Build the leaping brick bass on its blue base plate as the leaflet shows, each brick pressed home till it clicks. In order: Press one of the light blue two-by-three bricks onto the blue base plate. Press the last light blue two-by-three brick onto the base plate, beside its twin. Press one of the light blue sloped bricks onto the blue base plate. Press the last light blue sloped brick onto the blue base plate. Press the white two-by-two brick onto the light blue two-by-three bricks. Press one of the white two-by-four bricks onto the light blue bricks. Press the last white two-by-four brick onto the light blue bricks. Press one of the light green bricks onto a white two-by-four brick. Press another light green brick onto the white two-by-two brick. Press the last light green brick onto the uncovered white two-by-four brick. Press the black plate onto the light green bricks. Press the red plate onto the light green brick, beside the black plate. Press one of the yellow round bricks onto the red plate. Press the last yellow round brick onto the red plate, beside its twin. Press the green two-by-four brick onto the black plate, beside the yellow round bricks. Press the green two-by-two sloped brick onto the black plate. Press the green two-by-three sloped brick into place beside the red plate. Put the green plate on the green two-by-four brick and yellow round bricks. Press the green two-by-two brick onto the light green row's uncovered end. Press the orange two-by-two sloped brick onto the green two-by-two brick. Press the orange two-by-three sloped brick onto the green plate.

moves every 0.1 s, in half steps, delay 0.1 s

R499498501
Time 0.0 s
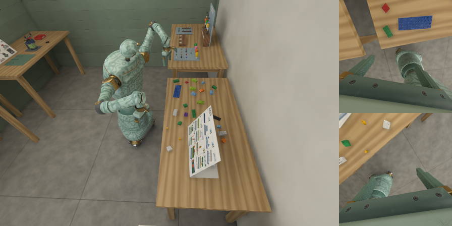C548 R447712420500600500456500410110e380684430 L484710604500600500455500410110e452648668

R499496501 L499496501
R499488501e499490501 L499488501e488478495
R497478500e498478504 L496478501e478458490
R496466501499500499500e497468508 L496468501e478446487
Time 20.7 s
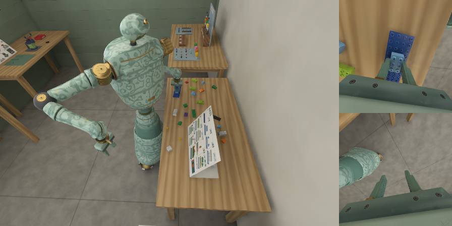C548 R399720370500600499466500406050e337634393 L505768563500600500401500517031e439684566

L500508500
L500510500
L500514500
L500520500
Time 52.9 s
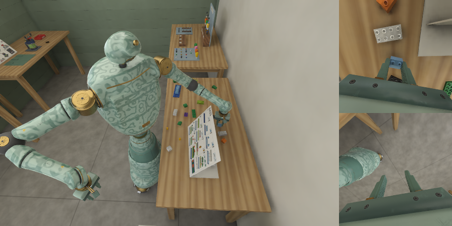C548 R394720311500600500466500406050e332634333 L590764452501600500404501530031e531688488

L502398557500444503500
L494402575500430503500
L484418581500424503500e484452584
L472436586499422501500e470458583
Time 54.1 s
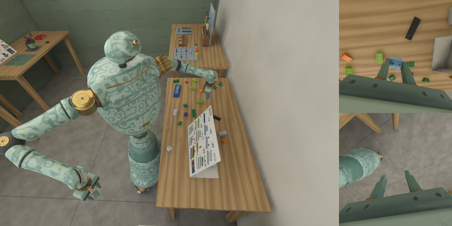C548 R394720311500600500466500406050e332634333 L567734504501600500467500406031e503672531

L409516602500422500500e384520505
L405520598500422500500e386530486
L404526594499422501500e392522481
L401530591500422503500e398520473
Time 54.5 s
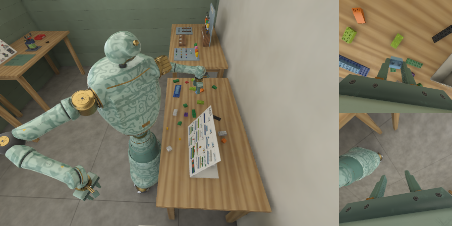C548 R394720311500600500466500406050e332634334 L548738524501600500522500402031e479675533

L400532583501422501500e409532458
L399536576500422500500e415530453
L398542569500422500500e425518457
L399548564500422500500e434512459
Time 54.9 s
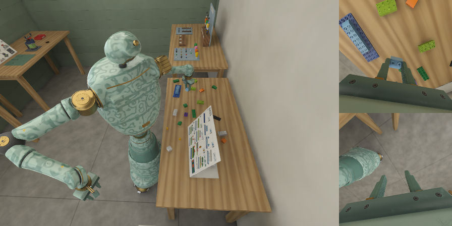C548 R394720311500600500466500406050e332634334 L527745541500600500571500429031e459681525

L400552557500424500500e443514457
L410556546500432500500e457516458
L426556534500444500500
L455550519501468501500
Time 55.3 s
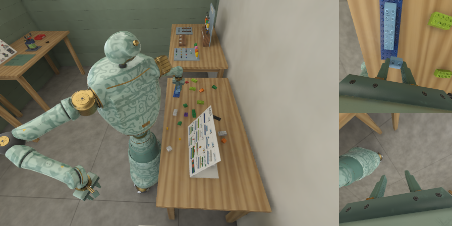C548 R394720311500600500466500406050e332634334 L507756551500600499597500474031e447683517

L484540506501488501500
L500522500
hold
hold
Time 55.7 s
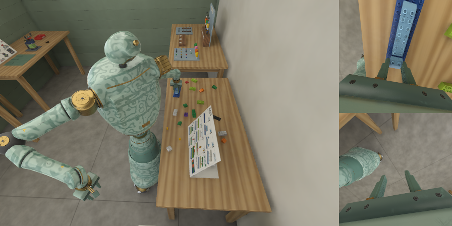C548 R394720311500600500466500406050e332634333 L503763553499600500599501484031e447686514

hold
hold
L501502499
L502506496
L502514496
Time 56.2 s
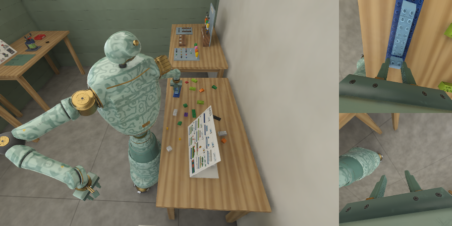C548 R394720311500600500466500406050e332634333 L503763553499600500599501483031e447686514

L500520500
L501520504
L501516504
L500512503
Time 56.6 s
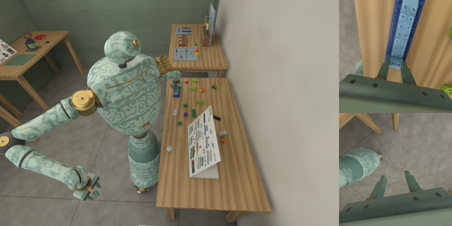C548 R394720311500600500466500406050e332634333 L503767552499600500599501483031e448688513

L499510501
L500508500
L500508500
L500510500
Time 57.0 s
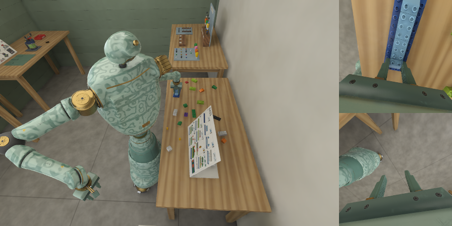C548 R394720311500600500466500406050e332634333 L503769553500600500599500483031e449688513

L499514501
L499518501
L499522501
hold
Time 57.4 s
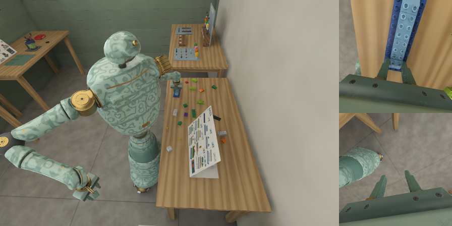C548 R394720310500600500466500406050e332634333 L503769553499600500599501483031e450689513

hold
L499514501
L499508501
hold
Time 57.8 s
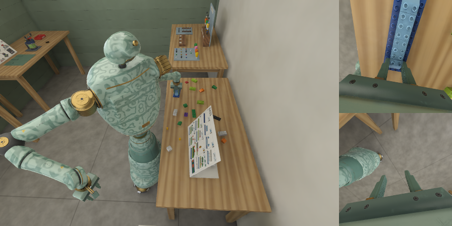C548 R394720310500600500466500406050e332634333 L504769553499600500599501483031e450689513

hold
hold
L497500500
L497494500
L500492500499498499500
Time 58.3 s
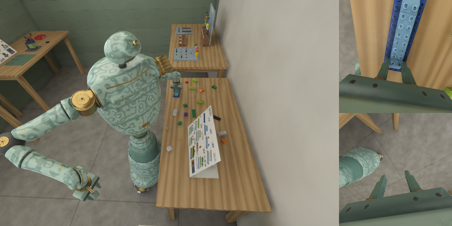C548 R394720310500600500466500406050e332634333 L503769553499600500599501483031e449688513

hold
L500500500
L499504501
L501506501
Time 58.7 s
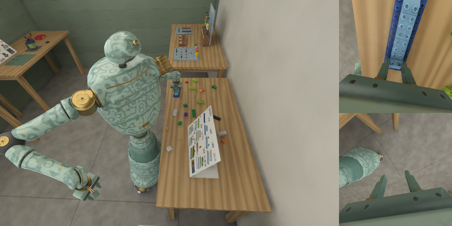C548 R394720311500600500466500406050e332634334 L503769553500600500599500484031e449688513

L500508500
L500510500
L500512500
L500516500
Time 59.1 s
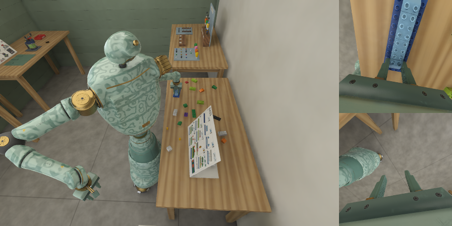C548 R394720311500600500466500406050e332634334 L503770553500600500599500484031e449688513

L500518500
hold
hold
L500508500
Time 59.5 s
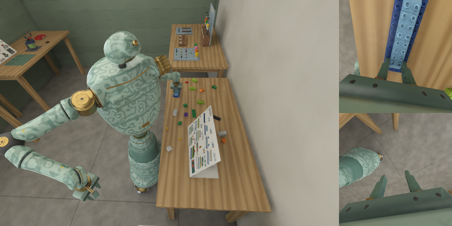C548 R394720310500600500466500406050e332634333 L503770553500600500599500484031e450689513

L500502500
hold
hold
hold
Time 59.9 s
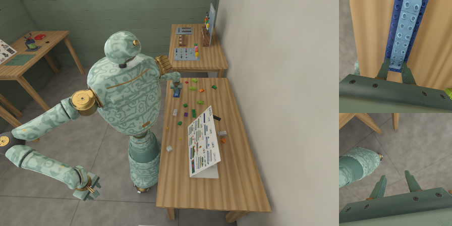C548 R394720311500600500466500406050e332634333 L503770553500600500599500484031e450689513

L499502499500500500514
hold
L500500500
hold
L500490500500500500504e497502497
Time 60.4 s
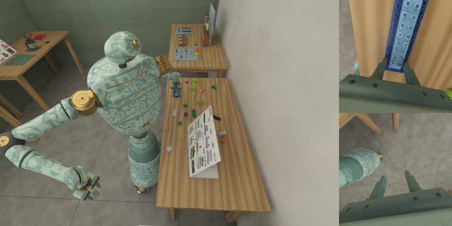C548 R394720311500600500466500406050e332634334 L503771553500600500599500484045e450689513

L500474500e490496498
L511450488500506500500
L526426469501516501500
L547422442500530500500
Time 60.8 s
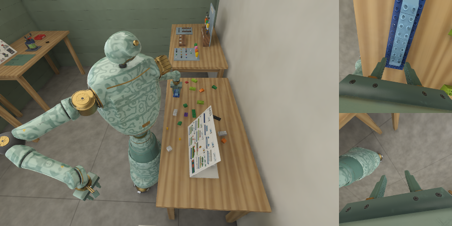C548 R394720311500600500466500406050e332634334 L504765552500600500598500482049e448688513

L564430422500542500500
L571442405500550503500e519494518
L570452395500556503500e532502517
L566460388500562503500e539504519
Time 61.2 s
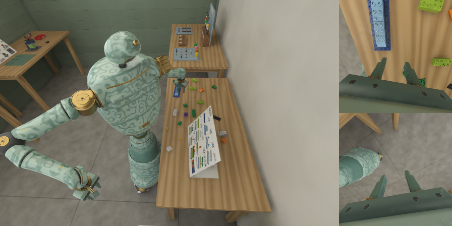C548 R394720311500600500466500406050e332634333 L515751538500600501590501457049e447684516

L559468383501564501500e546506521
L550472378501568501500e553506520
L540478373501572504500e560510516
L527482371501574504500e564512512
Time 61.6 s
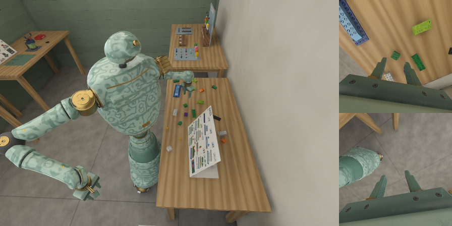C548 R394720311500600500466500406050e332634333 L528743514500600503562502422049e456685520

L513488368501576504500e566514508
L498492368501576504500e565516501
L483496370502576506500e567518494
L471500371501576507500e566522484
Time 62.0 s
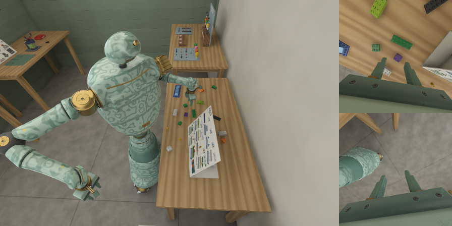C548 R394720311500600500466500406050e332634334 L531740491499600505520505402049e469688522

L462502373500578506500e565526474
L453506375498578507500e562532464
L445508378498576507500e558536451
L440512382498576507500e549540441
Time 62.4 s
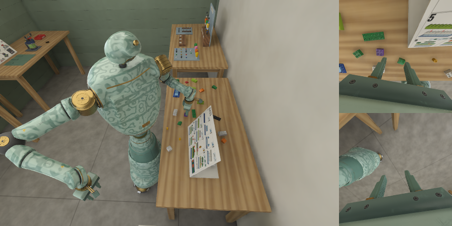C548 R394720311500600500466500406050e332634333 L525740465499600507466506406049e482693517

L436514383497578505500e537542430
L434516387495578507500e526542424
L431518390494576505500e517538420
L431520395494576505500e515532420
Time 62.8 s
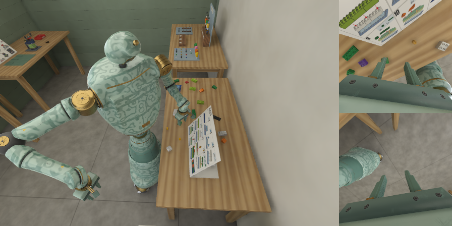C548 R394720311500600500466500406050e332634333 L513743441499600507422504438049e490702503

L433522401494576505500e514526423
L437524409494578502500
L442524417494578502500
L449526428494578502500
